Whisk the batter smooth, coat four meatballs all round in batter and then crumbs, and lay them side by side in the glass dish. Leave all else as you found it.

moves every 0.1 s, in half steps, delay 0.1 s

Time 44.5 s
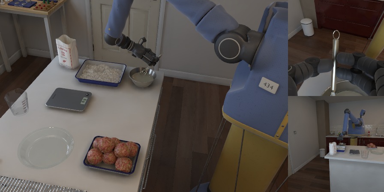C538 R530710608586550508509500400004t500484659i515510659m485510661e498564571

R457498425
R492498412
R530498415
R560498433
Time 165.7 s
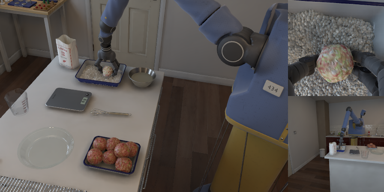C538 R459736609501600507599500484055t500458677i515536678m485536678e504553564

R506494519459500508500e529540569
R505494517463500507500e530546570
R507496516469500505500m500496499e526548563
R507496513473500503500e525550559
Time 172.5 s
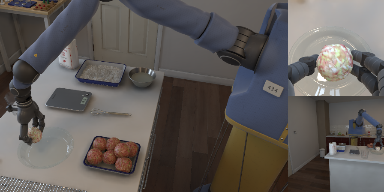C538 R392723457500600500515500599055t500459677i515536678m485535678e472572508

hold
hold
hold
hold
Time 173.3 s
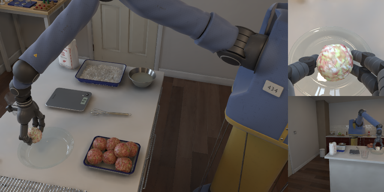C538 R392723457500600500515500599055t500459677i515536678m485535678e472572508

hold
hold
hold
hold
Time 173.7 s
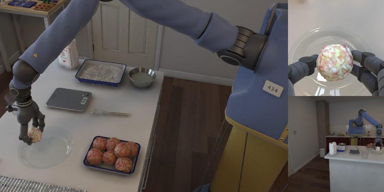C538 R392723457500600500515500599055t500459677i515536678m485535678e472572508

hold
hold
hold
hold
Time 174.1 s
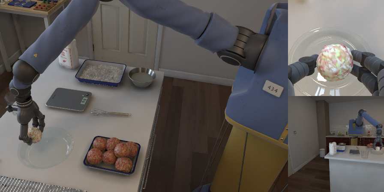C538 R392723457500600500515500599055t500459677i515536678m485535678e472572508

hold
hold
hold
hold
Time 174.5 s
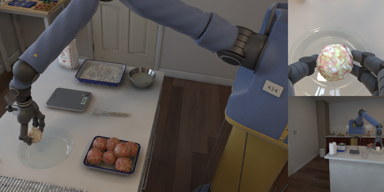C538 R392723457500600500515500599055t500459677i515536678m485535678e472572508

hold
hold
hold
hold
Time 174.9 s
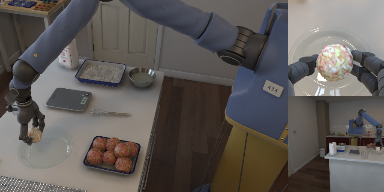C538 R392723457500600500515500599055t500459677i515536678m485535678e472572508

hold
hold
hold
hold
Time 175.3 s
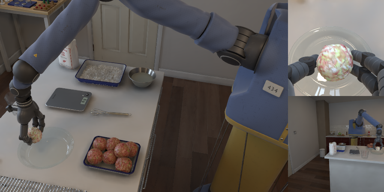C538 R392723457500600500515500599055t500459677i515536678m485535678e472572508

hold
hold
hold
hold
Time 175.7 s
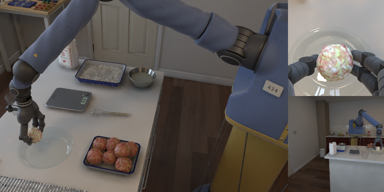C538 R392723457500600500515500599055t500459677i515536678m485535678e472572508

R504496499
R499502490
R494510481
R491524478
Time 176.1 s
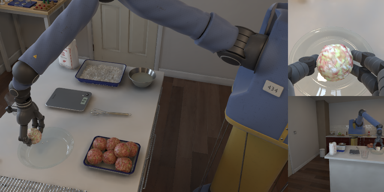C538 R391725455500600500515500599055t500459677i515536678m485535678e471574505

R492536480
R498538489
R502530496
R504518502
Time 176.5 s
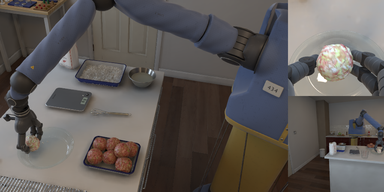C538 R389733452500600500515500599055t500459677i515536678m485535678e469579500

R504508502
hold
R503496500
hold
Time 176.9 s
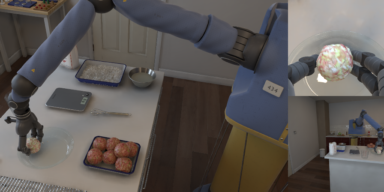C538 R390735452500600500515500599055t500459677i515536678m485535678e469580500

R503496500
hold
hold
Rt500501500i500501500m500501500
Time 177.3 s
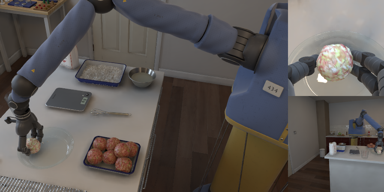C538 R389735452500600500515500599055t500459677i515536678m485535678e469580500

R504492502t500495500i500508500m500508500
Rt500491500i500512500m500513500
Rt500491500i500512500m500513500
R503494500m500509500
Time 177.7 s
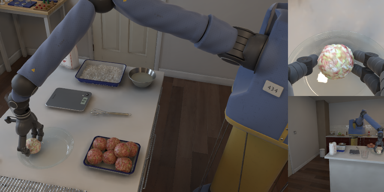C538 R390735452500600500515500599073t500451677i515546678m485546678e469580500

Rt500498500i500504500m500504500
R503492500i500501500m500501500
R504486502
R504474502
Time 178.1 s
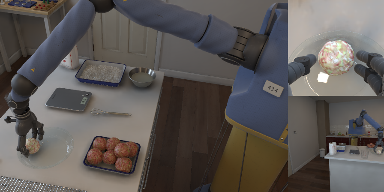C538 R389734452500600500515500599078t500449677i515550678m485550678e469579500

R504460502
R503446500
R503442500e506486500
R504450499e503492500
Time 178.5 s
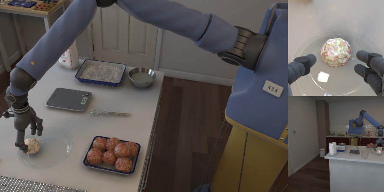C538 R390724452500600499515501599078t500449677i515550678m485550678e471574503

R504466502
R503480500
hold
hold
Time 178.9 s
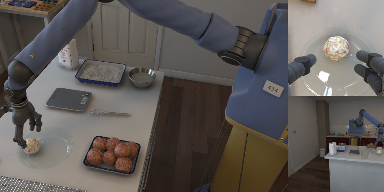C538 R390720452500600500515500599078t500449677i515550678m485550678e472572503

hold
R504496502
hold
R506494503
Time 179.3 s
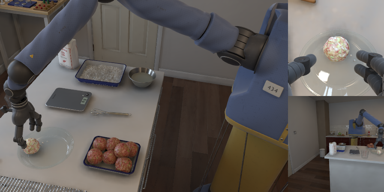C538 R390720452500600500515500599078t500449677i515550678m485550678e472572503

hold
hold
hold
hold
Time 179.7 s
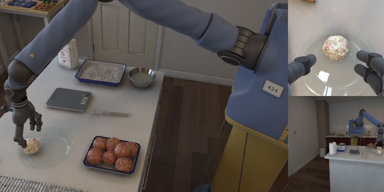C538 R390720452500600500515500599078t500449677i515550678m485550678e472572504

hold
hold
hold
R518494499500508500500t500497500i500503500m500503500
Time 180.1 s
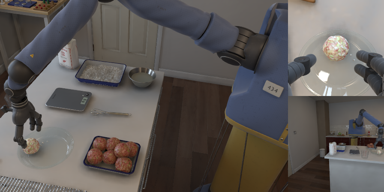C538 R390720452500600500515500599078t500449677i515550678m485550678e472572504

R538492497500516500500t500495500i500505500m500505500
R567490495499528499500
R592486496500542497500
R615484494499554496500
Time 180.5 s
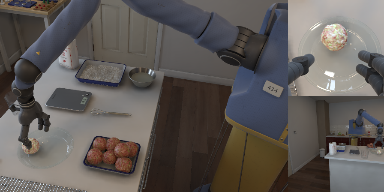C538 R403719451501600500535500594087t500444677i515554678m485554678e474570514

R631484491497560497500
R638486489499562496500
R638486489497564494500
R638486489497564494500
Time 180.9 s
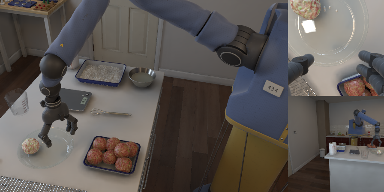C538 R430716449501600497573501568088t500444677i515554678m485554678e478574534

R639488491497564494500
R639490491497562494500
R640494490496562496500
R640496490497564497500
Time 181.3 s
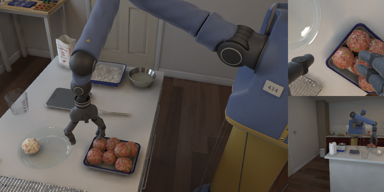C538 R459714447500600494596501528088t500444677i515554678m485554678e481583549

R638496492497562497500
R625496493499556496500
R606496491499548496500
R578498493497534497500
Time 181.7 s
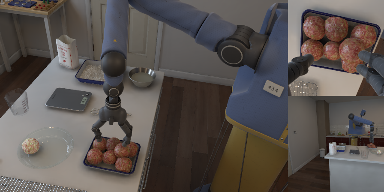C538 R485714446498600492599501486088t500444677i515554678m485554678e481587552

R550498498499522499500
R525498501500510497500
hold
hold
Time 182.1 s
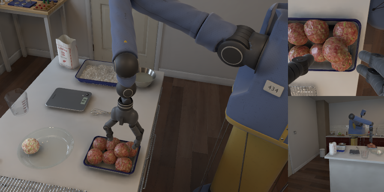C538 R491714446498600492597500476088t500444677i515554678m485554678e481588552

R503496497500500500500
hold
hold
R503498500
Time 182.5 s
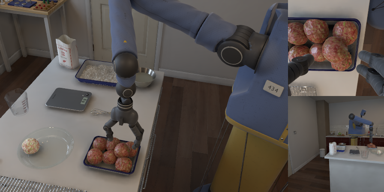C538 R491714445498600492597500476088t500444677i515554678m485554678e481588551

hold
hold
hold
hold
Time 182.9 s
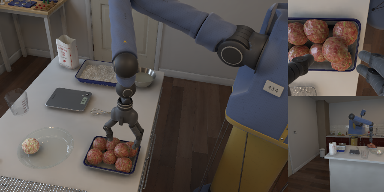C538 R491714445498600492597500476088t500444677i515554678m485554678e481588551

hold
hold
hold
hold
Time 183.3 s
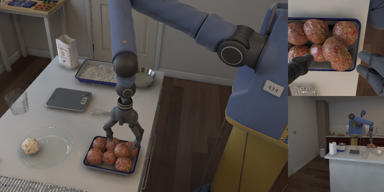C538 R491714445498600492597500476088t500444677i515554678m485554678e481588551

hold
hold
hold
hold
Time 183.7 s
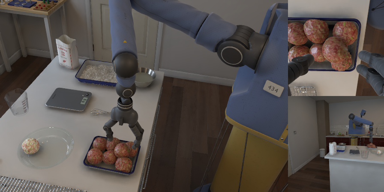C538 R491714445498600492597500476088t500444677i515554678m485554678e481588551

hold
hold
hold
hold
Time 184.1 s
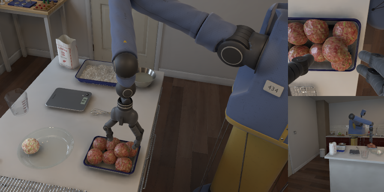C538 R491714445498600492597500476088t500444677i515554678m485554678e481588551

hold
hold
hold
hold
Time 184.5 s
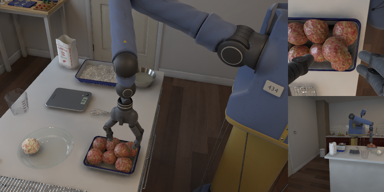C538 R491714445498600492597500476088t500444677i515554678m485554678e481588551

hold
hold
hold
hold
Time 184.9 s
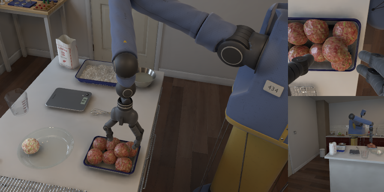C538 R491714445498600492597500476088t500444677i515554678m485554678e481588551

hold
hold
hold
hold
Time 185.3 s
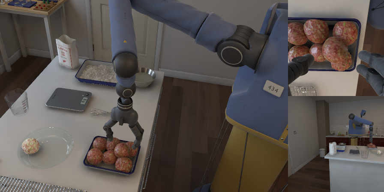C538 R491714445498600492597500476088t500444677i515554678m485554678e481588551

hold
hold
hold
hold
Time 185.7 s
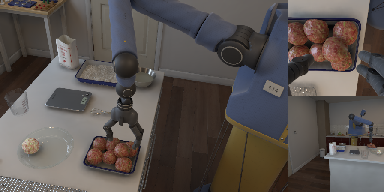C538 R491714445498600492597500476088t500444677i515554678m485554678e481588551

hold
hold
hold
hold
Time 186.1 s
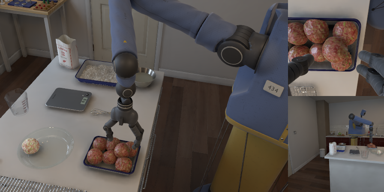C538 R491714445498600492597500476088t500444677i515554678m485554678e481588551

hold
hold
hold
hold
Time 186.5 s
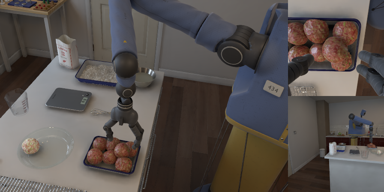C538 R491714445498600492597500476088t500444677i515554678m485554678e481588551

hold
hold
hold
hold
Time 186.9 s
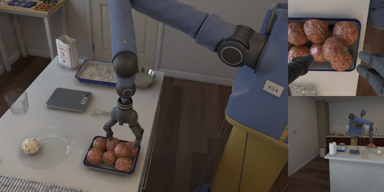C538 R491714445498600492597500476088t500444677i515554678m485554678e481588551

hold
hold
hold
hold
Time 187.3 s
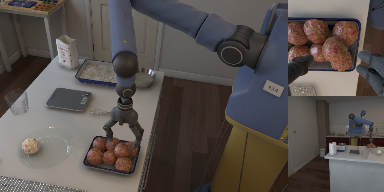C538 R491714445498600492597500476088t500444677i515554678m485554678e481588551

hold
hold
hold
hold
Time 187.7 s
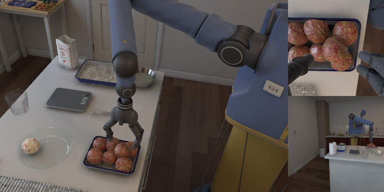C538 R491714445498600492597500476088t500444677i515554678m485554678e481588551

hold
hold
hold
hold
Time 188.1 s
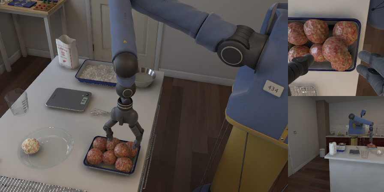C538 R491714445498600492597500476088t500444677i515554678m485554678e481588551

hold
hold
hold
hold
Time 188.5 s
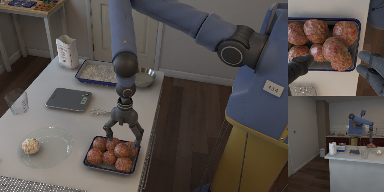C538 R491714445498600492597500476088t500444677i515554678m485554678e481588551

hold
hold
hold
hold
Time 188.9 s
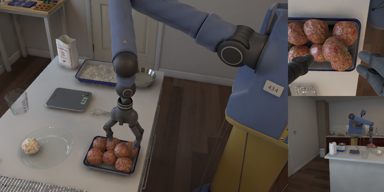C538 R491714445498600492597500476088t500444677i515554678m485554678e481588551

hold
hold
hold
hold
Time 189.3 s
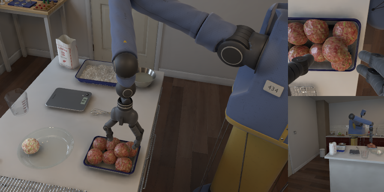C538 R491714445498600492597500476088t500444677i515554678m485554678e481588551

hold
hold
hold
hold
